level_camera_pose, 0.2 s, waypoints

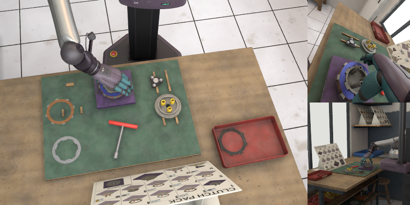R -104 1067 577, 4 100 3, 98 -3 -21, 96, tips 15 -19 119, 21 113 121, 4 112 122, -12 113 118, -28 110 98. Base. Camera 1949, 4 90 42, 100 -4 0
R474767394504600503598497479096t500500500i500500500m500500500r500500500l500500500 B500500500

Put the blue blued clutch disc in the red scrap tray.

R474767394504600503597496478096t500511505i500486505m500488503r500487503l500489507
